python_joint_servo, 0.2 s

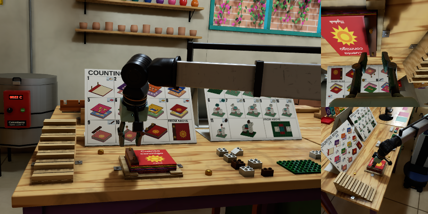R joints 28 90 162 161 -21 -79 63, 745 -454 945, 0 -40 -91, 100 2 0, 36. Torso joints 666. Camera 870 413 1202, -23 -96 -17, -97 23 5
arm.servo_j([0.481, 1.566, 0.162, 0.161, -0.372, -1.374, 1.106])
arm.gripper.move(0.036)
torso.move(0.666)

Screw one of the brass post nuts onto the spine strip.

arm.servo_j([0.551, 1.590, 0.194, 0.193, -0.219, -1.444, 0.932])
